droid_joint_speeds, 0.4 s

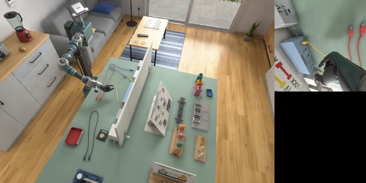R joints 73 88 -90 77 -39 45 -76, 551 -499 1005, 81 58 -8, -2 -11 -99, 12, tips 15 28 124, 15 66 126, 6 43 74, -10 40 66, -21 39 60. Torso joints 722. Base. Camera 1059 -1421 2289, -16 58 -80, 97 25 -1

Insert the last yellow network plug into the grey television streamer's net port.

[0.00, 0.00, 0.00, -0.02, 0.02, 0.01, -0.02, 0.87, 0.000, 0.000, 0.000, 0.000, 0.000, 0.000, 0.000, 0.000, 0.000, 0.000, 0.000, 0.000, 0.000, 0.000, 0.000, 0.000, 0.040, 0.119, -0.112]
